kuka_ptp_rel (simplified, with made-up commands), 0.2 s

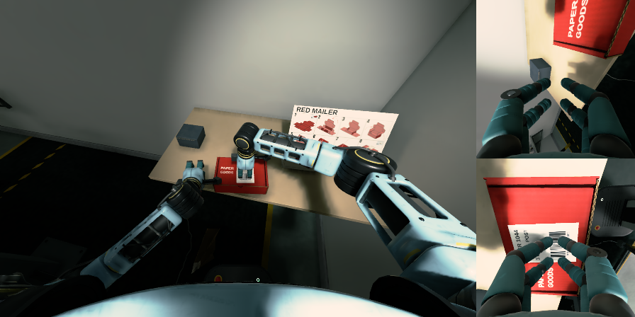R joints 68 15 -86 77 67 -82 -115, 498 -27 97, 5 0 -100, -100 3 -5, 6, tips 18 -11 131, 19 11 131, -19 11 131, -19 -11 131. L joints 0 30 -39 129 -21 -77 54, 468 157 156, 80 11 -58, -59 -3 -81, 14, tips 19 15 131, 19 -15 131, -19 -15 131, -19 15 131. Torso joints 774. Base. Head 0 52. Camera 128 1 667, 61 0 -79, 0 -100 0

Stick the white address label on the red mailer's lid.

R: PTP_REL {A1 -1.28, A2 -0.01, A3 -0.69, A4 0.03, A5 -1.08, A6 1.16, A7 0.49}
R: GRIP(6.0)
L: PTP_REL {A1 0.03, A2 -0.01, A3 0.01, A4 -0.06, A5 0.04, A6 0.03, A7 -0.01}
